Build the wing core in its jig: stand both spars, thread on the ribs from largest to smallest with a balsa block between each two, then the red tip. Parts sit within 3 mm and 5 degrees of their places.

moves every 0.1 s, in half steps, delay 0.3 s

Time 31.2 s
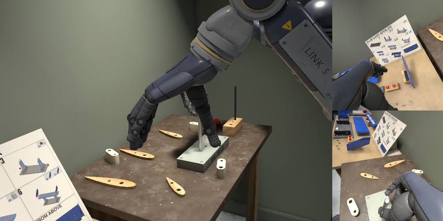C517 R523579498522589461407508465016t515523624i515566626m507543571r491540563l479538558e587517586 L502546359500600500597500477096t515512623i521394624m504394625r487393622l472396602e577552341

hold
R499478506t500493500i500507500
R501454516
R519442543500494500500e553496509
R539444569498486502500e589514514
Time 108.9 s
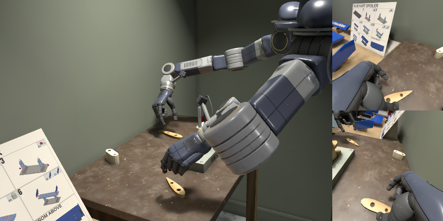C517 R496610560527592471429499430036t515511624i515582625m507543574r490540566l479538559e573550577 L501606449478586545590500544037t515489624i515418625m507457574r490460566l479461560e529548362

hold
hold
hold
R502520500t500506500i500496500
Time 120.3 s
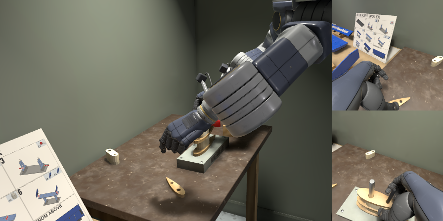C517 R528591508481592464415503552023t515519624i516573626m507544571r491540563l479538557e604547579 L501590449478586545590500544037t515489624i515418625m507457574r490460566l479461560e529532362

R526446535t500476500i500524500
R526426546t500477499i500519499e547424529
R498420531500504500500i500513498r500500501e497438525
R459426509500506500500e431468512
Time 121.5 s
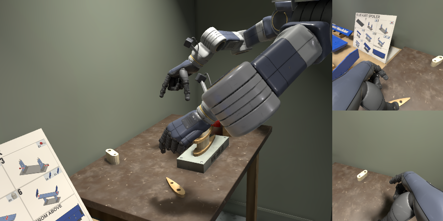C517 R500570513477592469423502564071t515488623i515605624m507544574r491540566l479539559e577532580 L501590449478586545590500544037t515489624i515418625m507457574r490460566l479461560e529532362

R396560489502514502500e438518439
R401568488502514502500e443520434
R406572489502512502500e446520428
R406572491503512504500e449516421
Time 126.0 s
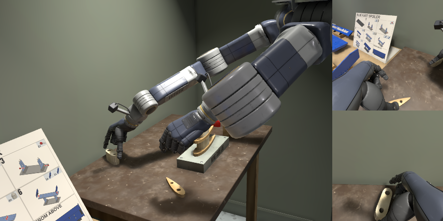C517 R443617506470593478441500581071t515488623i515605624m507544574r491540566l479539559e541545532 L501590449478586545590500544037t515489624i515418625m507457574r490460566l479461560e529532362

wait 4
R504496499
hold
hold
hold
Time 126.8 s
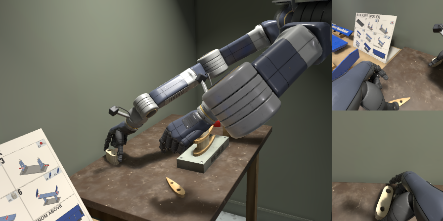C517 R443619506469593478441500581071t515488623i515605624m507544574r491540566l479539559e541546531 L501590449478586545590500544037t515489624i515418625m507457574r490460566l479461560e529532362

hold
R502498502t500506501i500494501
Rt500510502i500490502
Rt500509501i500491501
Rt500506500i500493500
Rt500504500i500495500
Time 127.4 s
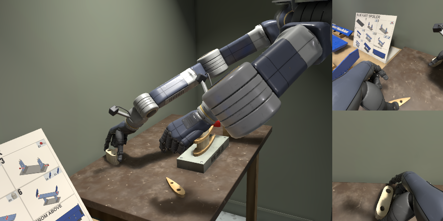C517 R443619506469593478441500581065t515492624i515601625m507544574r491540566l479539559e541546531 L501590449478586545590500544037t515489624i515418625m507457574r490460566l479461560e529532362

Rt500505500i500494500
Rt500506500i500494500
Ri500494500
Rt500504500
Rt500511501i501489501m500500497r500501498l500501498
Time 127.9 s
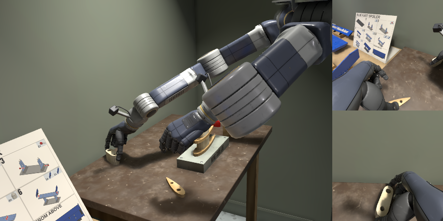C517 R443619506469593478441500581051t515501624i515591625m507544574r491540566l479539559e541546531 L501590449478586545590500544037t515489624i515418625m507457574r490460566l479461560e529532362

Rt500518500i501482500r500500497l501500497
Rt500518500m500500497l501500497
Rt501518499i501482498m500500497r499500497l501500498
Rm500500497r499500497l500500498
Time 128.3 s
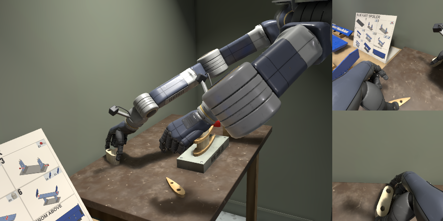C517 R443619506469593478441500581048t515503624i515588625m507544574r491540566l479539559e541546531 L501590449478586545590500544037t515489624i515418625m507457574r490460566l479461560e529532362

Rm500500497r500500497l500500498
Rm500500497l501499499
Rr500501498
Ri501482499
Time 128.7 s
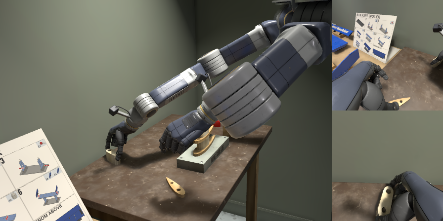C517 R443619506469593478441500581045t515504624i515586625m507544569r490540561l479539555e541546531 L501590449478586545590500544037t515489624i515418625m507457574r490460566l479461560e529532362

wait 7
R506476501500498500500e497486515
R513452501500492500500
R531436504500478500500
R556434503500464500500
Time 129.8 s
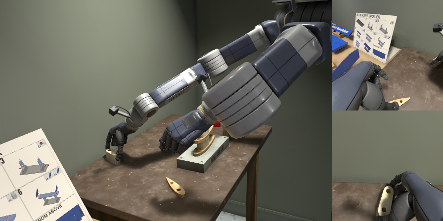C517 R443619506469593478441500581046t515504624i515587625m507544566r490540559l480539554e541546531 L501590449478586545590500544037t515489624i515418625m507457574r490460566l479461560e529532362

R574432503500450500500e553484607
R592434501500436498500e566472613
R602434499500428498500e576460609
R606436498498424500500e573444595
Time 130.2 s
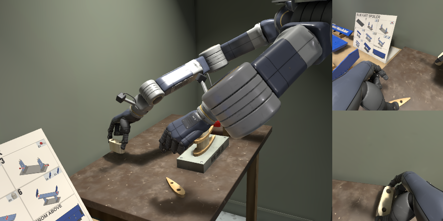C517 R450606506473593474429499570046t515504624i515587625m507544566r490540559l480539554e545543546 L501590449478586545590500544037t515489624i515418625m507457574r490460566l479461560e529532362

R606438498498424500500
R602440497500428498500
R597442496500430498500
R595442496500430498500
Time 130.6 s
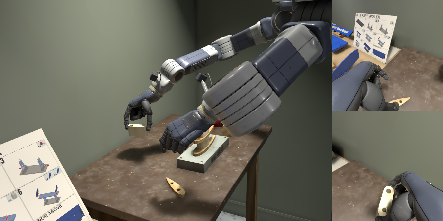C517 R471592505489593464404499526046t515504624i515587625m507544566r490540559l480539554e561534570 L501590449478586545590500544037t515489624i515418625m507457574r490460566l479461560e529532362

R595440496498430500500
R601438493498426500500
R605438492498424498500
R601444493498426498500e515502505
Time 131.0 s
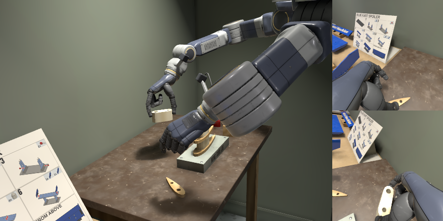C517 R494580505510593465403500474046t515504624i515587625m507544566r490540559l480539554e574521581 L501590449478586545590500544037t515489624i515418625m507457574r490460566l479461560e529532362

R589460494500434498500
R564484495500454498500
R538504496498472498500
R518506498
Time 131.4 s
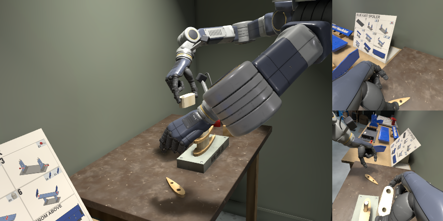C517 R516567505526593474431500428046t515504624i515587625m507544566r490540559l480539554e582522584 L502590449478586545590500544037t515489624i515418625m507457574r490460566l479461560e529532362

R506502499500496500500
hold
R502498498
hold
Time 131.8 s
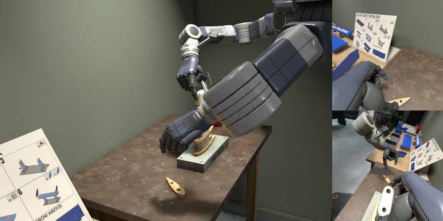C517 R526566505532593481450500414046t515504624i515587625m507544566r490540559l480539554e583524584 L501590449478586545590500544037t515489624i515418625m507457574r490460566l479461560e529532362

R504500497500506500500
R504504497500510502500
R503506495500510502500
R503508495502508502500
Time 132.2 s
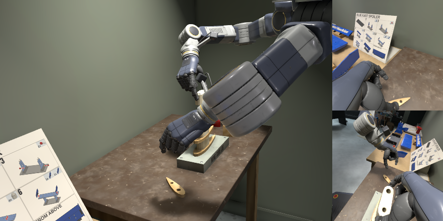C517 R526566504532593481450500413046t515504624i515587625m507544566r490540559l480539554e583524584 L501590449478586545590500544037t515489624i515418625m507457574r490460566l479461560e529532362

R504510497502506502500
R502510500e502496502
R502508500
R502506500
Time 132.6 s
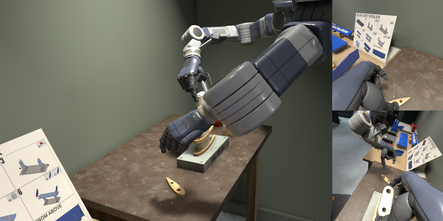C517 R526568503530593480444500417046t515504624i515587625m507544566r490540559l480539554e584525584 L502590449478586545590500544037t515489624i515418625m507457574r490460566l479461560e529532362

hold
R502500500
hold
hold
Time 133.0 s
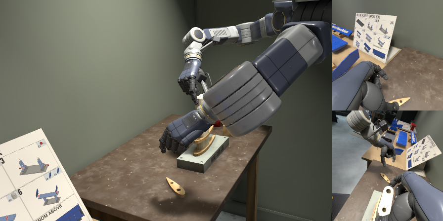C517 R526570504529593480443500418046t515504624i515587625m507544566r490540559l480539554e585524585 L501590449478586545590500544037t515489624i515418625m507457574r490460566l479461560e529532362

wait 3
R502500498
hold
hold
R502502500
R502514500
R502528502
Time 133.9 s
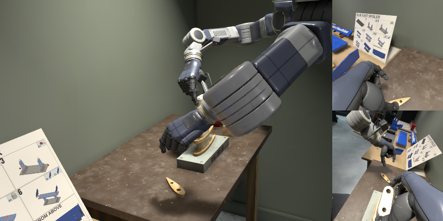C517 R526570503529593480443500418046t515504624i515587625m507544566r490540559l480539554e585525585 L501590449478586545590500544037t515489624i515418625m507457574r490460566l479461560e529532362

R504540501498500500500
R504546499
R502544500e501520494
R502536500
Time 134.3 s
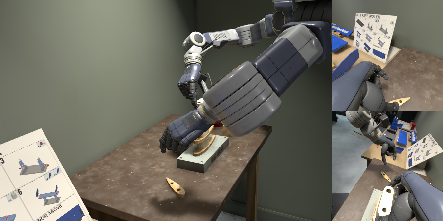C517 R526575504529593480443500418046t515504624i515587625m507544566r490540559l480539554e585527584 L501590449478586545590500544037t515489624i515418625m507457574r490460566l479461560e529532362

R502524500
R502514500
hold
hold
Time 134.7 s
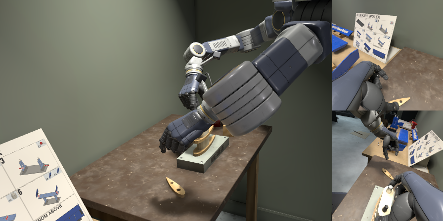C517 R527584504530593479444499417046t515504624i515587625m507544566r490540559l480539554e586532583 L501590449478586545590500544037t515489624i515418625m507457574r490460566l479461560e529532362

Rt501514500i501486500l500499500
Rt500505500i500495500l500499500
Rt500499500i500501500l500501500
Rt500498500i500502500l500501500
Rt500497500i500503500
Rt500496500i500504500
Rt500494500i500508500m500500504r500500502l500500502
Rt500496500m500500506r500500504
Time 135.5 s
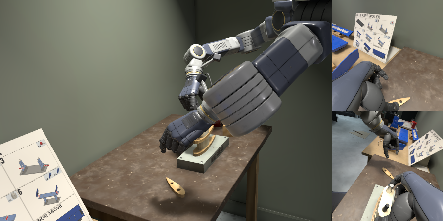C517 R527585504529593479443499417050t515501624i515589625m507544566r490541559l479539554e586533583 L501590449478586545590500544037t515489624i515418625m507457574r490460566l479461560e529532362

Rm500500506
R498494502t500508500i500493500m500500504r500500505l500500504 L500506500495500497500
R489482508t500513500i500488500 L499526504484500491500
R476468521t500512500i500488500 L496552511473500487500
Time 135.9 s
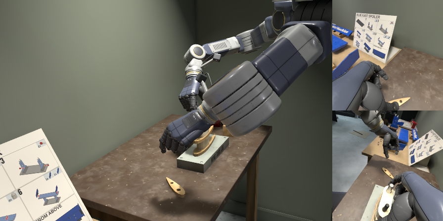C517 R527585504529593479443499418060t515496624i515597625m507543571r490541562l478539556e586533583 L501590449478586545590500544037t515489624i515418625m507457574r490460566l479461560e529532362

R466456542t500502500i500499500 L493578516461500482500e454528581
R470458563500502500500t500510500i501491500m500500499r500500498l501501499e502474508 L493588516461500482500e459530586
R496484589500506500500t500517499i501484499m500500497r500500497l501501497e535486513 L498572511475500489500e480526559
R522512604502508502500t500503500i500497500m500500501r500500501l501500500e564506511 L503548504489500494500
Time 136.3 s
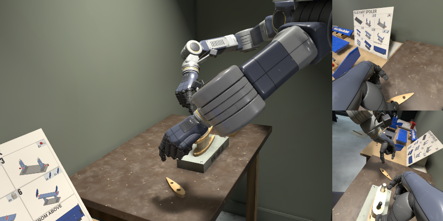C517 R523580507529593479443499418042t515508624i515585625m507543574r490541566l478539560e585531583 L501599450485594531590500544037t515489624i515418625m507457574r490460566l479461560e525534368

R541530606502506502500r500500502l500500501e573514507 L504522499496500499500
R544536603502506502500e572514503 L504504497
R542538602502508502500l500500501e563514499
R540540602502508502500e554512497
